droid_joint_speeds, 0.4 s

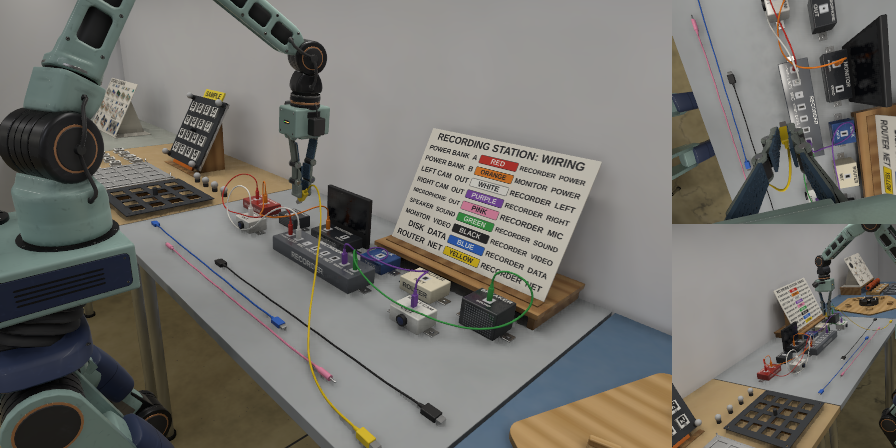R joints -25 28 -33 103 22 56 70, 506 9 211, -1 5 -100, 100 5 -1, 14. Torso joints 370. Base. Camera -103 -822 533, 61 70 -37, 76 -64 3

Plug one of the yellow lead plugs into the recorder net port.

[-0.51, 0.67, -0.38, -0.41, -0.67, -0.07, 0.83, 1.00, 0.000, 0.000, 0.000, 0.000]
